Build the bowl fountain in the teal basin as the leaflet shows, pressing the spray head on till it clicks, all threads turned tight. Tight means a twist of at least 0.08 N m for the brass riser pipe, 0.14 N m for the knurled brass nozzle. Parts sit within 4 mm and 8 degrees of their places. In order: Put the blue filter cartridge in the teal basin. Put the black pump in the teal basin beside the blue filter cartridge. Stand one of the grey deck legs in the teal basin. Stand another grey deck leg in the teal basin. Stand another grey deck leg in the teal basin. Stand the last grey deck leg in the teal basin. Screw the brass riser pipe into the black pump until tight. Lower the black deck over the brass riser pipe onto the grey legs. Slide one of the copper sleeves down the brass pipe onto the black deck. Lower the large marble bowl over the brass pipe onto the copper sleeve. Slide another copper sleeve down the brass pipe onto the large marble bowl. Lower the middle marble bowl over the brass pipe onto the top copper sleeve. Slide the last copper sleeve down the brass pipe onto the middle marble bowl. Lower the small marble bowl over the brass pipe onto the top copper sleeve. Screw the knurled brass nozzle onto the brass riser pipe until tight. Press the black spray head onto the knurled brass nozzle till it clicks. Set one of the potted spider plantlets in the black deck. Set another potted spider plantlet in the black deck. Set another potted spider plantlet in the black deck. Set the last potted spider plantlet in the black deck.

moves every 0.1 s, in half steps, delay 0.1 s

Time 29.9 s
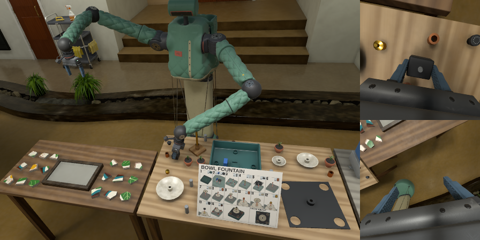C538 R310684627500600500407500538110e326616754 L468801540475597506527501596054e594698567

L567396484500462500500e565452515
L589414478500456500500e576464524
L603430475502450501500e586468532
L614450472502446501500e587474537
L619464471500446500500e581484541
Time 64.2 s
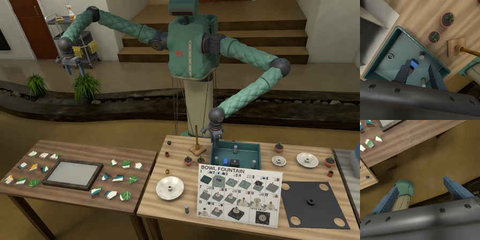C538 R310683627500600500407500538110e326616754 L530761517493600497471500596044e639678586

Re501496479 L455400434495462513500e454472468
L446410422493460512500
L439426411493458512500
L434448403491458511500
L430470394488458512500e400496446
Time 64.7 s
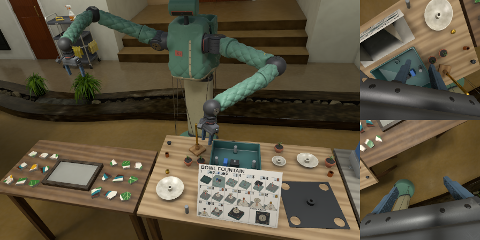C538 R310684627500600500407500538110e326616754 L516738497484598488439500579044e629671580

L429492393487458511500e393502446
Re502492478 L430516394487456511500e388514450
L437540398486456508500
L443562404484458507500
L447568413484460507500
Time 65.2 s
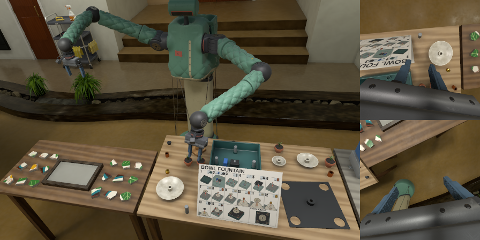C538 R310684627500600500407500538110e326617754 L498741469484595472413500549044e605672568

L457590423485462505500
L463602432486462504500
L468612444485464503500
L475616455485466503500e387568487
L484620468487470502500
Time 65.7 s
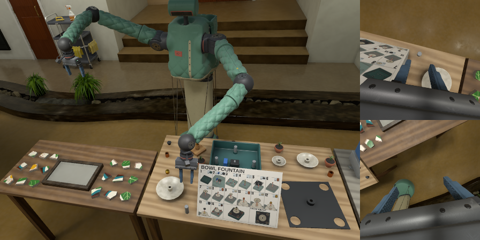C538 R310684627500600500407500538110e326616754 L486766450493590458401500517044e580684562

L491618476488474500500
L498604487491480499500
L501584494493486500500
L503558499496492500500
L505536503497494498500
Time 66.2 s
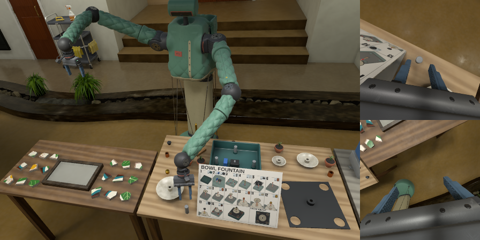C538 R310684627500600500407500538110e326616754 L484793444501587451400500498044e563698562

L503516502
hold
hold
hold
L503514495
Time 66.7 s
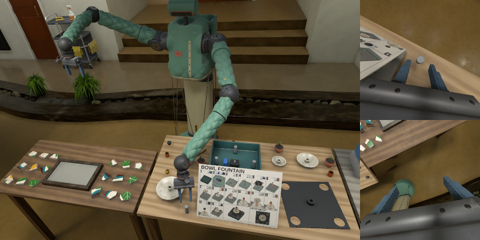C538 R310684627500600500407500538110e326616755 L484796444503586450400501496044e560701563

L502530485
L502540480
L502538480499500502500
L504530486
L505516491
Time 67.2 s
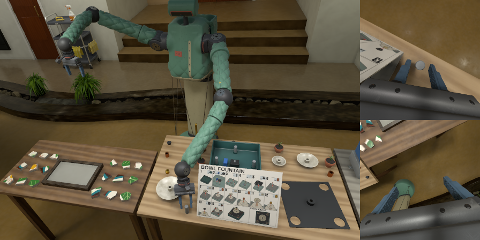C538 R310684627500600500407500538110e326616754 L484805439502587450400500496044e552708564

L503504499500500500500
L505498503
hold
L504494505500500500470
L502494504
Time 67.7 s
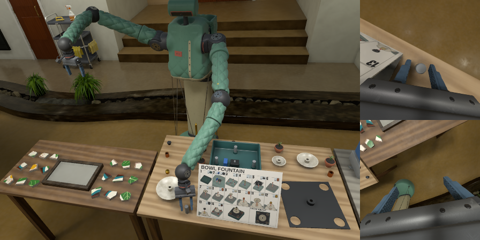C538 R310684627500600500407500538110e326616755 L484807438502587450400500496044e548711565

hold
hold
hold
hold
L504474505
L506448506500500500490
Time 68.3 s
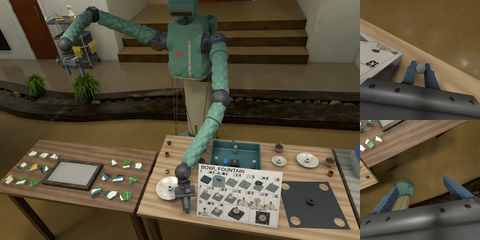C538 R310684627500600500407500538110e326616754 L484807438502587450400500496021e548711565

L510412506500502500500
L513388510
L521372512500504500500
L522368518e545432494
L530364520502504501500e548432493
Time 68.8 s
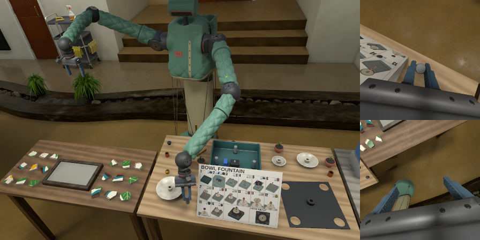C538 R310684627500600500407500538110e326616755 L487782440502586450400501498021e563697562

L533366522502504501500e551436500
L540370526502506501500e558440504
L543374530502506501500
L551376532500506500500
L558376536500506500500
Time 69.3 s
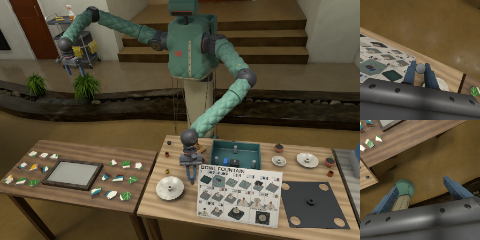C538 R310684627500600500407500538110e326616754 L496749447499587450400500502021e584677562

L565390543502506501500
L575398549502506501500
L588422556503506499500e585470534
L600442563501506498500e592480538
L605482566500506500500e598496546
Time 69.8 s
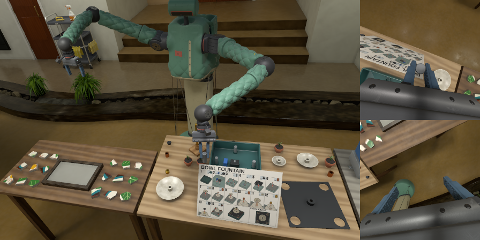C538 R310684627500600500407500538110e326616754 L515724459496587450400500508021e609665570

L605520566502508501500
L596560561502508501500
L586582555502506501500
L574602548500506500500
L563610542500506500500e535540523
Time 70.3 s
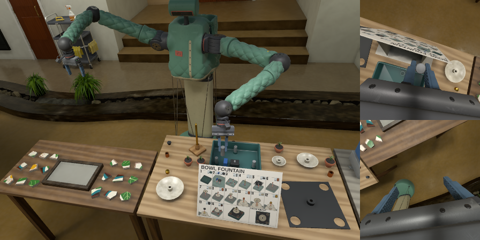C538 R310683627500600500407500538110e326616754 L539736475493587451401500514021e636668584

L551614535500506500500e523536516
L545620534500506500500e513538510
L541622529500506500500e508544507
L536626526e497540498
L531620523500504500500
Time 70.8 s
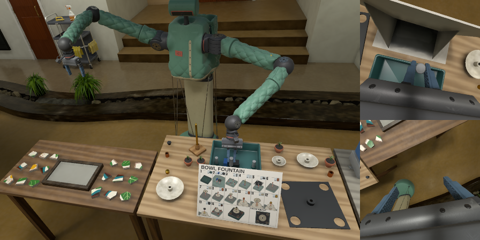C538 R310683627500600500407500538110e326616754 L552767483491587451402500519021e646678591

L526616520500504500500
L523604516
L516580512500502500500
L511554509e479518485
L505532508e480512486
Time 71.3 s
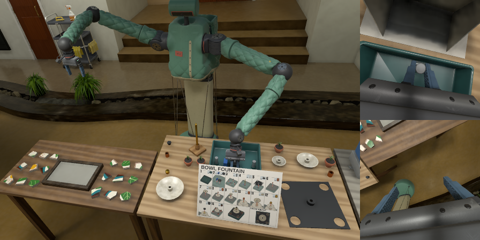C538 R310683627500600500407500538110e326617754 L558795486490587452402500521021e645688592

L501514505
hold
hold
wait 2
L499506502
L497516501
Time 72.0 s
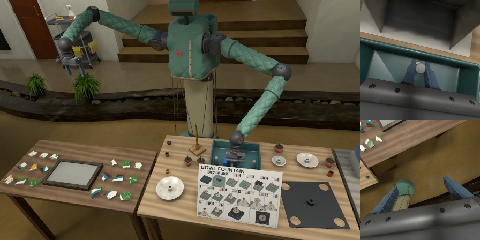C538 R310683627500600500407500538110e326616754 L558798487490587452402500521021e644689591

L499522502
L501518503
L501516503
L501512503
L501506503
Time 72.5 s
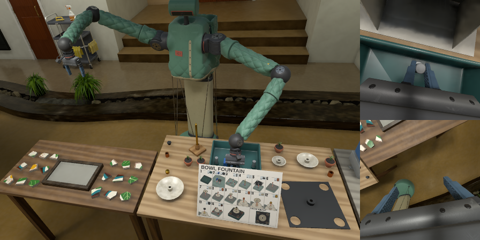C538 R310683627500600500407500538110e326616754 L557803487490587452402500521021e643691590

hold
hold
L499498502500500500512
hold
hold
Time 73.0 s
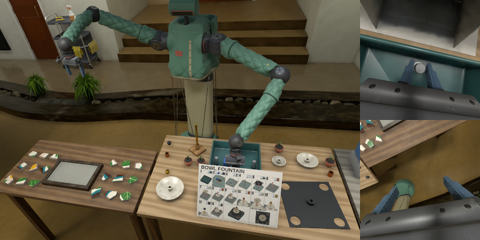C538 R310683627500600500407500538110e326616754 L557804487490587452402500521033e642692590

L502496501
hold
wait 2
L504480514
L506458525
L505432538502498501500e525474517
